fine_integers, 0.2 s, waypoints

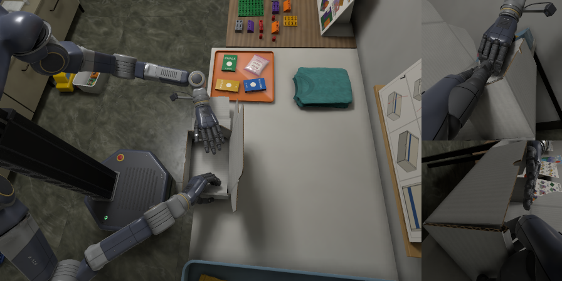R 572 -92 43, 64 0 -77, 1 100 0, 41, tips 15 23 124, 20 80 126, 4 77 125, -12 74 122, -28 76 109. L 523 108 18, 4 -57 -82, -38 75 -54, 27, tips 55 -104 74, 26 -141 101, 5 -151 105, -18 -145 98, -40 -122 87. Base. Camera 654 -251 901, -11 38 -92, 99 9 -8
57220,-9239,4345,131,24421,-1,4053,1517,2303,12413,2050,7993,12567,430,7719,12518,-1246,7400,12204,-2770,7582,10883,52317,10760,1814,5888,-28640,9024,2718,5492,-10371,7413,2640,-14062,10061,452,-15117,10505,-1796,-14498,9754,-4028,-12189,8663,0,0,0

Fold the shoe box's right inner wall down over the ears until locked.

57322,-9635,4331,131,24425,-25,2313,1521,2564,12306,2059,7257,12458,430,7503,12461,-1246,7199,12204,-2770,7382,10884,52197,10610,1054,5817,-28531,9029,2843,5685,-10274,7496,2658,-14250,9774,452,-15335,10133,-1804,-14496,9757,-4011,-12250,8434,-4,-8,0
